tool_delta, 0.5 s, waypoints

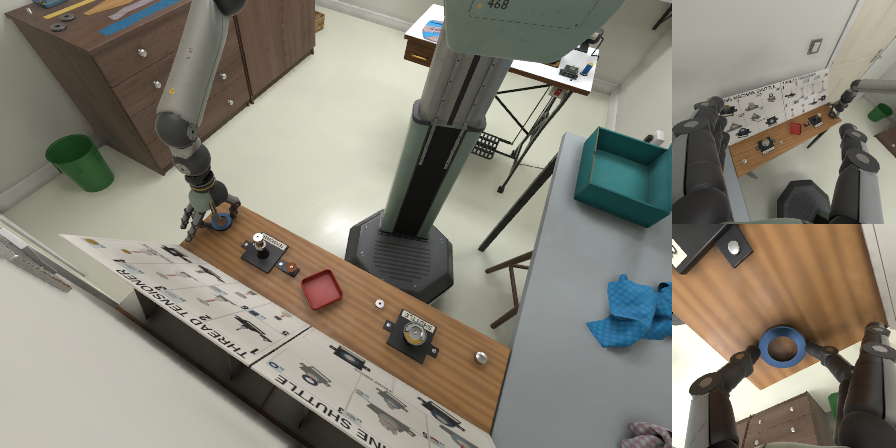R -294 735 498, -1 100 0, -86 -1 -51, 51, tips 0 -37 145, 23 92 138, 0 32 146, -23 92 137. L 335 120 325, -77 50 -40, -48 -5 88, 126, tips 0 76 145, 23 -74 147, 0 -74 147, -23 -74 147. Base. Camera 756, 3 83 56, 100 -4 0

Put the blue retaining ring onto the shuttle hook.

R499500482500500500485t500508499i500495503m500488498r500488506 L500500499500500500500 B500500500
